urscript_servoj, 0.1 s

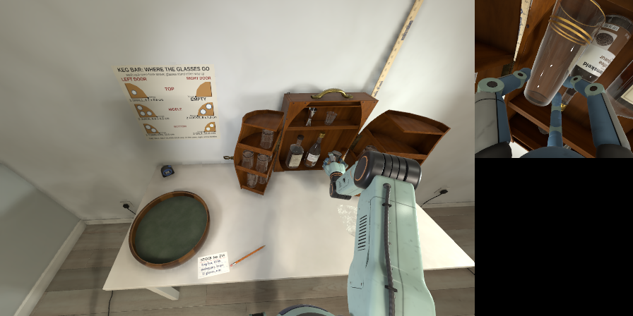R joints 30 63 86 -11 -60 -78, 690 -364 165, 94 -34 -9, 35 94 7, 46, tips 0 -47 147, 17 15 148, -18 16 149. Torso joints 306. Base. Head -3 43. Camera 53 206 784, 73 -4 -68, -5 -100 0
servoj([0.5203, 1.0975, 1.5090, -0.2002, -1.0506, -1.3695])
rq_move(172)
set_thumb([0.000, -0.047, 0.147])
set_index([0.017, 0.015, 0.148])
set_middle([-0.018, 0.016, 0.149])
set_torso([0.306])
set_base([0.000, 0.000, 0.0000])
set_head([-0.0497, 0.7488])

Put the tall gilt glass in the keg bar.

servoj([0.5156, 1.1183, 1.4444, -0.2013, -0.9984, -1.3639])
rq_move(198)
set_thumb([0.000, -0.025, 0.142])
set_index([0.010, 0.003, 0.143])
set_middle([-0.009, 0.002, 0.143])
set_base([0.000, 0.000, 0.0003])
